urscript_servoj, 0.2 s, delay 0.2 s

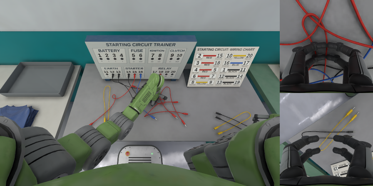R joints 71 2 58 56 63 -148 -71, 244 -642 976, 6 -3 -100, 48 88 0, 33, tips 19 -24 131, 18 24 131, -18 24 131, -18 -24 131. L joints -36 22 10 65 142 118 142, 474 -101 819, -1 -4 -100, -83 56 -1, 0, tips 19 8 131, 18 -6 132, -18 -8 132, -18 7 131. Torso joints 762. Base. Head 0 60. Camera 98 -3 1592, 50 0 -87, 0 -100 0
servoj([1.2439, 0.0280, 1.0208, 0.9704, 1.1072, -2.5873, -1.2381]) # right
rq_move(189) # right
set_thumb([0.019, -0.024, 0.131]) # right
set_index([0.018, 0.024, 0.131]) # right
set_middle([-0.018, 0.024, 0.131]) # right
set_ring([-0.018, -0.024, 0.131]) # right
servoj([-0.6286, 0.3819, 0.1761, 1.1357, 2.4782, 2.0675, 2.4862]) # left
rq_move(255) # left
set_thumb([0.019, 0.008, 0.131]) # left
set_index([0.018, -0.006, 0.132]) # left
set_middle([-0.018, -0.008, 0.132]) # left
set_ring([-0.018, 0.007, 0.131]) # left
set_torso([0.762])
set_base([0.000, 0.000, 0.0000])
set_head([0.0009, 1.0472])

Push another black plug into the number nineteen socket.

servoj([1.2437, 0.0285, 1.0217, 0.9694, 1.1078, -2.5881, -1.2372]) # right
rq_move(190) # right
set_ring([-0.018, -0.024, 0.130]) # right
servoj([-0.6281, 0.3807, 0.1712, 1.1318, 2.4840, 2.0627, 2.4882]) # left
set_thumb([0.019, -0.013, 0.116]) # left
set_index([0.018, 0.022, 0.107]) # left
set_middle([-0.018, 0.019, 0.109]) # left
set_ring([-0.018, -0.020, 0.108]) # left
set_base([0.000, 0.000, 0.0001])
